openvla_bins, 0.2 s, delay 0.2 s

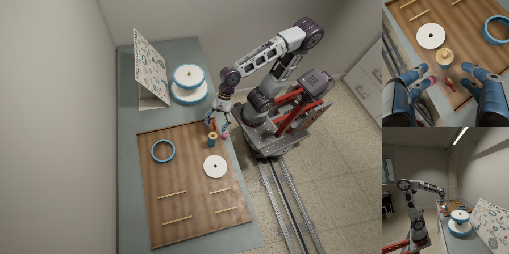R 127 -8 1011, -18 85 49, -94 -30 17, 64, tips 18 -40 146, 18 40 146, -18 40 147, -18 -39 147. Base. Camera 1001, -1 -50 -87

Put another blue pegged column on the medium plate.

125 140 136 128 128 128 130 128 128 128 128 128 128 128 128 128 128 128 128 128 128 128
